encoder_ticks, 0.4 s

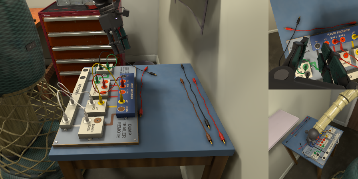R joints 136 14 56 121 101 60 111, 601 61 157, 33 -9 -94, -26 -96 0, 36. Torso joints 512. Camera 850 -690 493, -21 79 -58, 97 23 -3
3595,2203,2685,3429,3202,2727,3307,36,512

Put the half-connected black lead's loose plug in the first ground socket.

3580,2053,2594,3412,2885,2739,3558,36,512
